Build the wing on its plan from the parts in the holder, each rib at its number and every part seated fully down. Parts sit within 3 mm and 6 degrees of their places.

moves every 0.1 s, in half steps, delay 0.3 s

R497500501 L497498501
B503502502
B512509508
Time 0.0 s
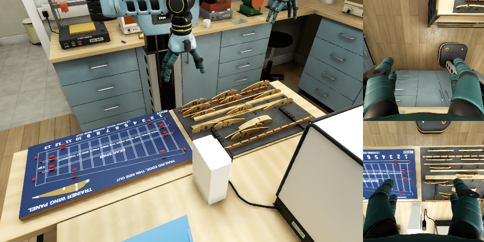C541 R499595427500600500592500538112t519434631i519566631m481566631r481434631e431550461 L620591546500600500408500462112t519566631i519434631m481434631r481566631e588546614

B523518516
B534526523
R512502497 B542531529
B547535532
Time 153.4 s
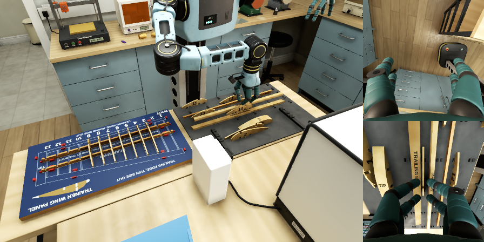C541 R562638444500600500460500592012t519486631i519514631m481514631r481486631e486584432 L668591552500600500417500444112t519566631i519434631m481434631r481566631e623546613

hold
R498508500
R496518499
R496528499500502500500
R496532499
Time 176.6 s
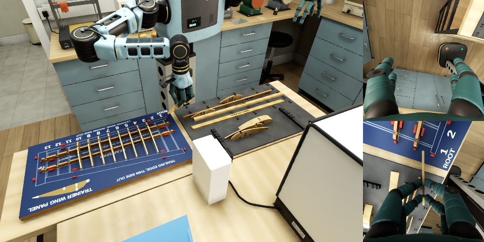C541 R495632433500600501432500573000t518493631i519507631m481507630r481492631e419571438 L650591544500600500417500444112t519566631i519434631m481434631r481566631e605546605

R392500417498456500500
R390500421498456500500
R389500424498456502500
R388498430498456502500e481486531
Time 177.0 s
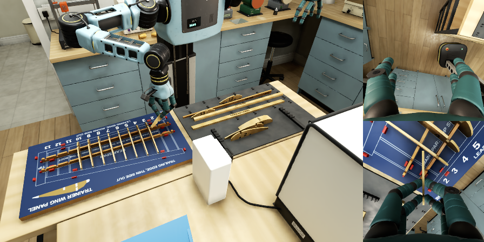C541 R475632415500600501414500551000t518493631i519507631m481507630r481492631e407562450 L650591544500600500417500444112t519566631i519434631m481434631r481566631e605546605

R385498434500456502500
R385498438498456500500i500479488
R384500444500456500500
R381500447498456502500
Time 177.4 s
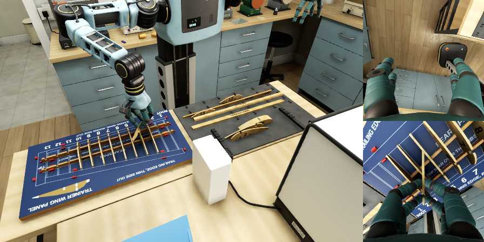C541 R459632403500600500405500530000t518493631i519507631m481507630r481492631e405558454 L650591544500600500417500444112t519566631i519434631m481434631r481566631e605546605

R380500451498456502500
R378498455498456502500
R377498459500456502500
R382498464500456502500
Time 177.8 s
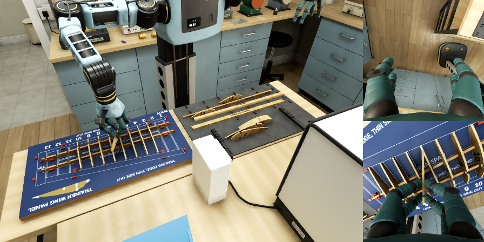C541 R436632391501600501400501502000t518493631i519507631m481507630r481492631e403557457 L650591544500600500417500444112t519566631i519434631m481434631r481566631e605546605

R393500472500458502500
R406500478498464502500
R422502483498472502500
R437508487500482502500m500484492r500516492
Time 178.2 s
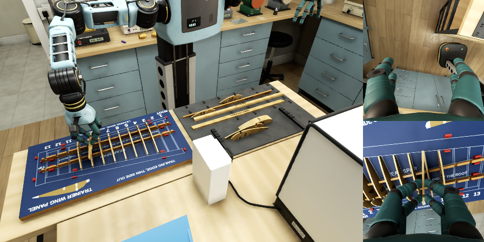C541 R418632385500600501402501479000t518493631i519507631m481507630r481492631e403557457 L650591544500600500417500444112t519566631i519434631m481434631r481566631e605546605

R451516492
R466522496
R478524498
R490520500498500500500
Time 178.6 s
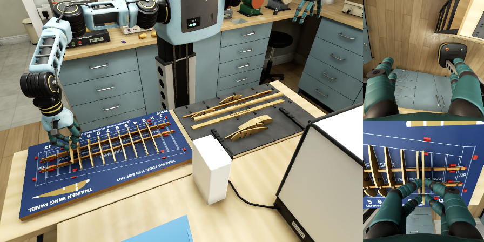C541 R403632381500600500407500462000t518493631i519507631m481507630r481492631e404558455 L650591544500600500417500444112t519566631i519434631m481434631r481566631e605546605

R496514501
hold
hold
hold
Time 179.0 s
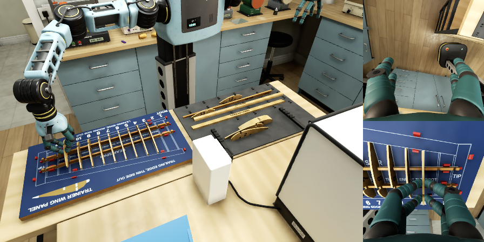C541 R399636380500600501408500461000t518493631i519507631m481507631r481492631e405560453 L650591544500600500417500444112t519566631i519434631m481434631r481566631e605546605

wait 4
R502498502
hold
R501498504
hold
hold
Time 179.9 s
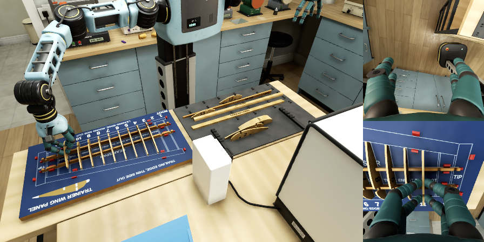C541 R399637380500600500408500461000t518493631i519507631m481507631r481492631e405560453 L650591544500600500417500444112t519566631i519434631m481434631r481566631e605546605

Ri500478487
hold
R500502500
R498506500500502500500
R498510500
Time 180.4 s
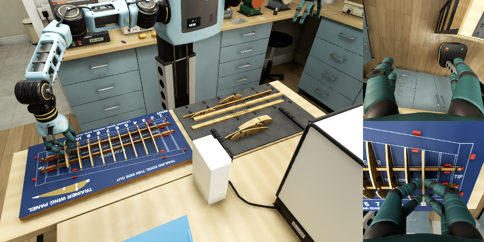C541 R399637381500600500408500461000t518493631i519507631m481507631r481492631e405560454 L650591544500600500417500444112t519566631i519434631m481434631r481566631e605546605

R500510502
R500512502
R500512502
R500512502
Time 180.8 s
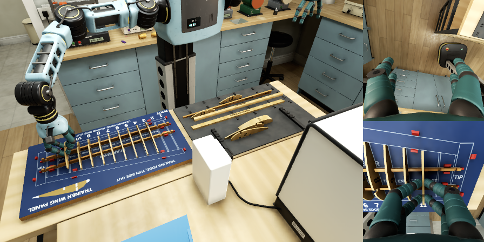C541 R399638380500600500408500462000t518492631i519507631m481507631r481492631e405560453 L650591544500600500417500444112t519566631i519434631m481434631r481566631e605546605

R500512502
R500512502
R500512502
R500508502
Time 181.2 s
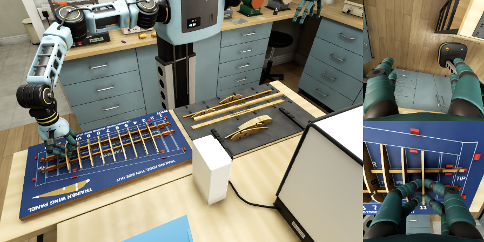C541 R399640380500600500408500462000t518492631i519507631m481507631r481492631e406561452 L650591544500600500417500444112t519566631i519434631m481434631r481566631e605546605

hold
hold
hold
R498500500
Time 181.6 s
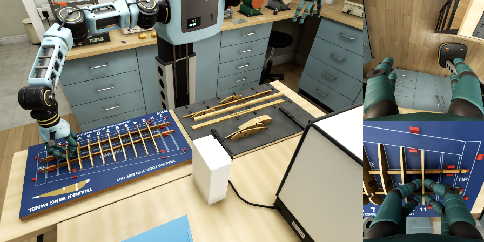C541 R399642380500600500408500462000t518492631i519507631m481507631r481492631e406561452 L650591544500600500417500444112t519566631i519434631m481434631r481566631e605546605

hold
hold
R500500502
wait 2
Rm501485492r501515492
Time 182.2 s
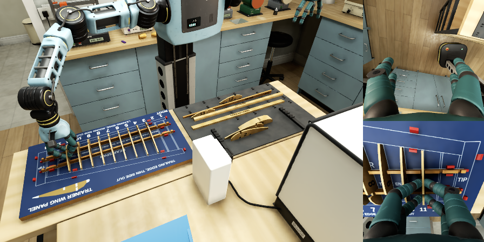C541 R399642380500600500408500462000t518492631i519506631m481507631r481492631e406561452 L650591544500600500417500444112t519566631i519434631m481434631r481566631e605546605

hold
Rt500510495i500484491m500489495r500511495
Rt500503499i500495498m500497499r500503499
Rt500499500i500501500m500501500r500499500
Rt500497500i500503500m500503500r500497500
Rt500496500i500504500m500504500r500496500
hold
Ri500504500m500503500
Rt500499500r500498500
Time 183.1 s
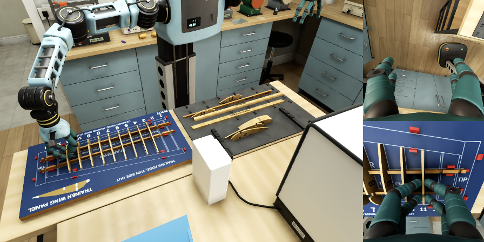C541 R399642380500600500408500462003t518490631i519509631m481510631r481490631e406561452 L650591544500600500417500444112t519566631i519434631m481434631r481566631e605546605

Rt500499500
Rm500501500
hold
R500494502
R500488502
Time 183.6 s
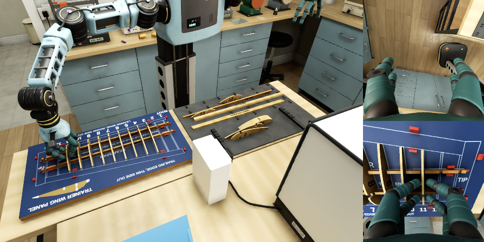C541 R399642380500600500408500462010t518487631i519513631m481513631r481487631e406561452 L650591544500600500417500444112t519566631i519434631m481434631r481566631e605546605

R500476502
R500466502
R499462504
R505466505500502500500
R520478512500512500500
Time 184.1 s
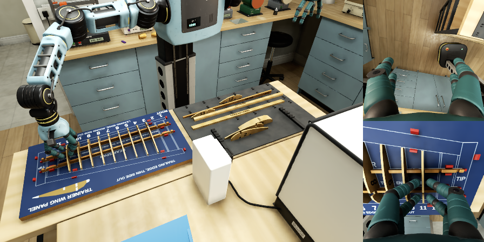C541 R399640380500600500408500462011t518487631i519513631m481513631r481486631e406561452 L650591544500600500417500444112t519566631i519434631m481434631r481566631e605546605

R541488521500522500500
R569496534500532500500
R592498544500538500500
R611498553500540500500
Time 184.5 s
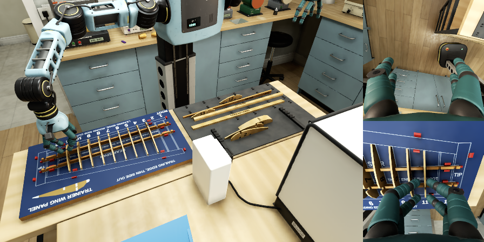C541 R402635382500600500406500467011t518487631i519513631m481513631r481486631e404558455 L650591544500600500417500444112t519566631i519434631m481434631r481566631e605546605

R620498557500542498500
R623500561500544498500
R626500560500544498500e497496508
R625500562500544498500e500502500
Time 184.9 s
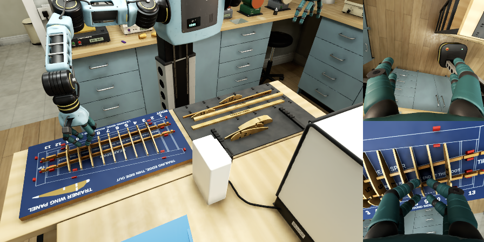C541 R416634388499600499401499486011t518487631i519513631m481513631r481486631e402555459 L650591544500600500417500444112t519566631i519434631m481434631r481566631e605546605

R626500560502542498500e504508489
R626500560502542498500e508516479
R628500560502542498500
R628500560500544498500
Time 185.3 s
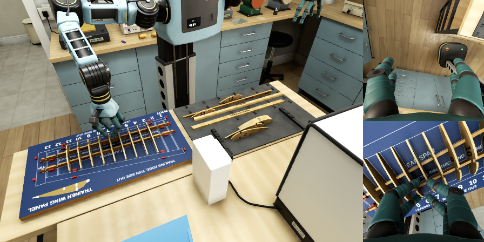C541 R438634398499600499401499512011t518487631i519513631m481513631r481486631e402553461 L650591544500600500417500444112t519566631i519434631m481434631r481566631e605546605

R626500560500544498500
R626498560500544498500
R624500559500544498500
R624500559500544498500
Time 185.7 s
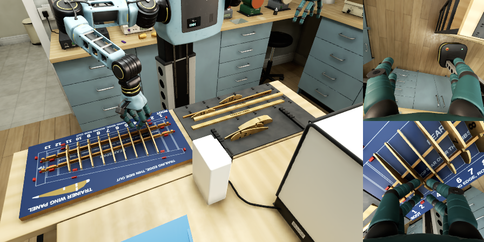C541 R460634408499600500407499537011t518487631i519513631m481513631r481486631e404556456 L650591544500600500417500444112t519566631i519434631m481434631r481566631e605546605

R624500559500544498500
R624498559500542498500
R624498559500542498500
R624498559500544500500
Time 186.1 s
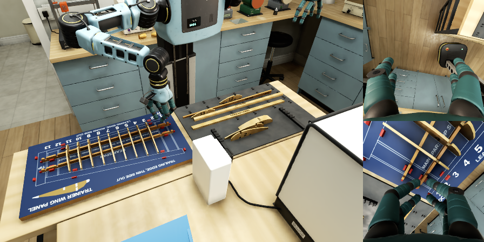C541 R484634420499600500421500562011t518487631i519513631m481513631r481486631e413567443 L650591544500600500417500444112t519566631i519434631m481434631r481566631e605546605

R622500559500544500500e614562440
R616500556500544498500
R605500550500542498500
R590498546500536498500
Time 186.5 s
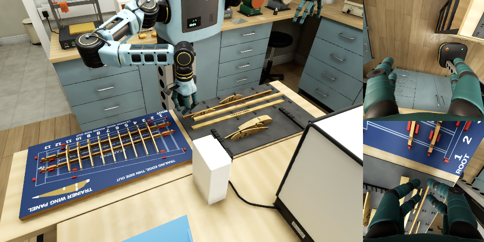C541 R503634428499600500437500578011t518487631i519513631m481513631r481486631e424576434 L650591544500600500417500444112t519566631i519434631m481434631r481566631e605546605

R573500537500526498500
R558510530500516498500
R543520523
R528520515
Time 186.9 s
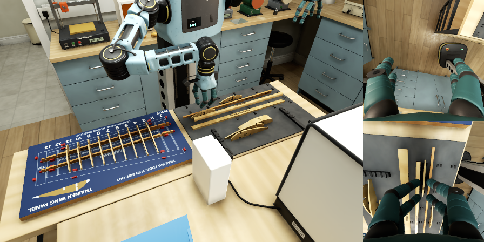C541 R522634437499600500458500591011t518487631i519513631m481513631r481486631e447586427 L650591544500600500417500444112t519566631i519434631m481434631r481566631e605546605

R517516509
R507508505
hold
hold
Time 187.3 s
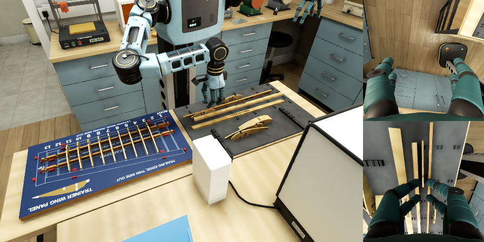C541 R529637440499600500461500592011t518487631i519513631m481513631r481486631e453589426 L650591544500600500417500444112t519566631i519434631m481434631r481566631e605546605

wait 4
R496500499
R494500499
hold
hold
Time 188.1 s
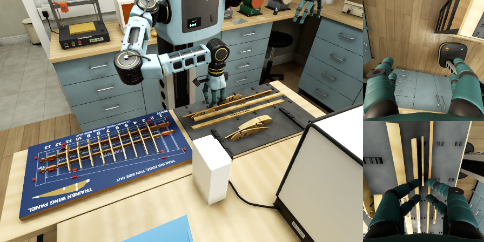C541 R529638441500600500461500592011t518487631i519513631m481513631r481486631e454589426 L650591544500600500417500444112t519566631i519434631m481434631r481566631e605546605

hold
R498500500
R498508500
R500516500500498500500
R500526500
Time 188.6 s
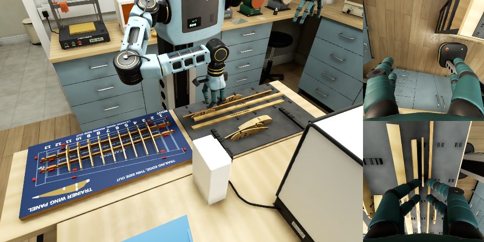C541 R529638441500600500461500592011t518487631i519513631m481513631r481486631e454589426 L650591544500600500417500444112t519566631i519434631m481434631r481566631e605546605

R498530500
R498528500
R496522501
R498514502
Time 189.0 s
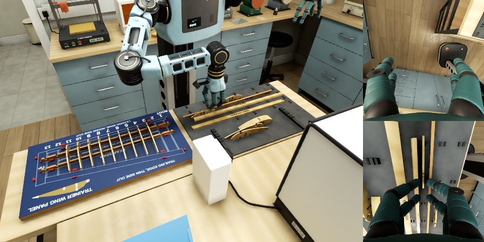C541 R529642440500600500460500592011t518487631i519513631m481513631r481486631e454591427 L650591544500600500417500444112t519566631i519434631m481434631r481566631e605546605

hold
hold
Rt500499500
hold
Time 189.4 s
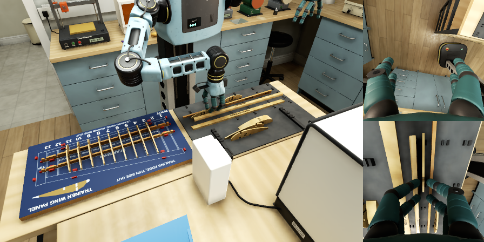C541 R529645440500600500460500592011t518487631i519513631m481513631r481487631e454592427 L650591544500600500417500444112t519566631i519434631m481434631r481566631e605546605

hold
Rt500504500i500495500m500495500r500504500
hold
Ri500495500
Rt500504501i500495500m500495500r500504501
Rt500504501i500495500m500495500r500504501
Rt500498500i500500499
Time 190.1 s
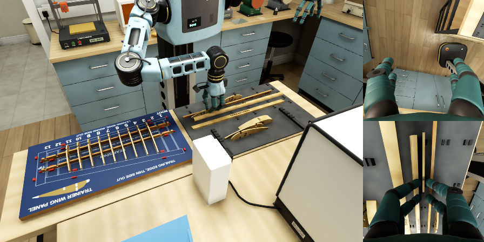C541 R529645440500600500460500592005t518489631i519511631m481511631r481489631e454592427 L650591544500600500417500444112t519566631i519434631m481434631r481566631e605546605

Rt500503498i500491496m500494497r500506497
Rt500512493i500478488m500482489r500518489
Rt500520488i500469480m500472480r500528480
Rt500522487i500468478m500470478r500530478
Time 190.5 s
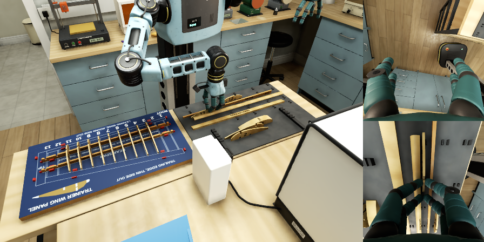C541 R529645441500600500460500592002t518492631i519509632m481507632r481493632e454592427 L650591544500600500417500444112t519566631i519434631m481434631r481566631e605546605

Rt500521488r500529479
Ri500468478m500471479
hold
hold
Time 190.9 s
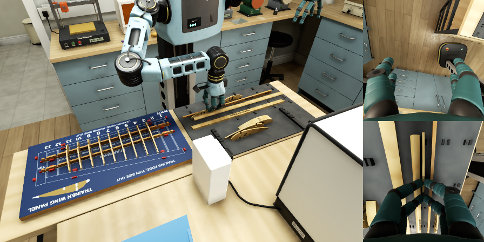C541 R529645440500600500460500592000t518493630i519507631m481505630r481495630e454592427 L650591544500600500417500444112t519566631i519434631m481434631r481566631e605546605

hold
hold
R498494500
R498488500
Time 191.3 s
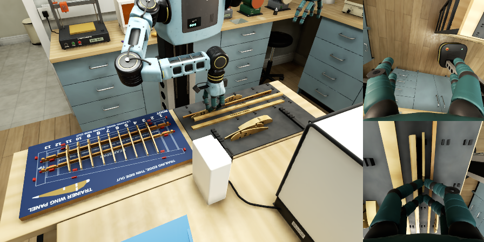C541 R529645441500600500460500592000t518493630i519507631m481504630r481495630e454592427 L650591544500600500417500444112t519566631i519434631m481434631r481566631e605546605

R498474500
R496462499
R496452501
R496446501
R488446498500496500500
